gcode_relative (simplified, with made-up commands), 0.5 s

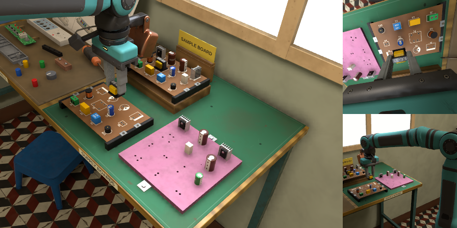R 598 145 98, 0 -1 -100, -3 100 -1, 33. Camera 219 -410 561, 56 53 -63, 73 -68 7

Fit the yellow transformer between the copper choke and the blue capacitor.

G91 G1 X-11.5 Y34.2 Z-43.0 A0.0 B0.0 C0.0 S0.0
